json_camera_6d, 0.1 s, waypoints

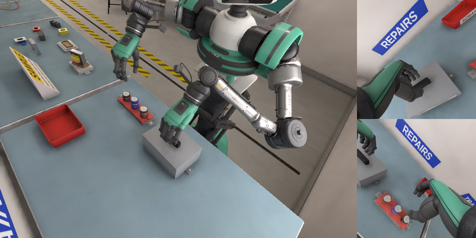R -184 -170 692, -11 67 74, -51 60 -61, 47, tips 15 16 124, 24 78 125, 6 78 125, -10 40 66, -21 39 59. L -22 45 621, -9 66 74, 73 -46 51, 30, tips 15 -24 124, 21 -69 125, 4 -69 125, -12 -70 122, -28 -72 109. Base. Camera 1453, 10 -66 -74
{"right": {"position": [-0.184, -0.170, 0.692], "rotation": [0.851, 0.444, -0.280, -0.514, 0.598, -0.615], "gripper": 0.047, "thumb": [0.015, 0.016, 0.124], "index": [0.024, 0.078, 0.125], "middle": [0.006, 0.078, 0.125], "ring": [-0.010, 0.040, 0.066], "little": [-0.021, 0.039, 0.059]}, "left": {"position": [-0.022, 0.045, 0.621], "rotation": [-0.682, -0.586, 0.438, 0.726, -0.465, 0.507], "gripper": 0.030, "thumb": [0.015, -0.024, 0.124], "index": [0.021, -0.069, 0.125], "middle": [0.004, -0.069, 0.125], "ring": [-0.012, -0.070, 0.122], "little": [-0.028, -0.072, 0.109]}, "base": [0.000, 0.000, 0.000]}

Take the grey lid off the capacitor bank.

{"right": {"position": [-0.184, -0.170, 0.692], "rotation": [0.848, 0.448, -0.284, -0.520, 0.597, -0.611], "gripper": 0.047, "thumb": [0.015, 0.016, 0.124], "index": [0.024, 0.077, 0.125], "middle": [0.006, 0.078, 0.125], "ring": [-0.010, 0.040, 0.066], "little": [-0.021, 0.039, 0.060]}, "left": {"position": [-0.021, 0.049, 0.623], "rotation": [-0.681, -0.586, 0.438, 0.726, -0.465, 0.507], "gripper": 0.030, "thumb": [0.015, -0.025, 0.124], "index": [0.021, -0.069, 0.126], "middle": [0.004, -0.069, 0.125], "ring": [-0.012, -0.070, 0.122], "little": [-0.027, -0.072, 0.109]}, "base": [0.000, -0.001, 0.000]}
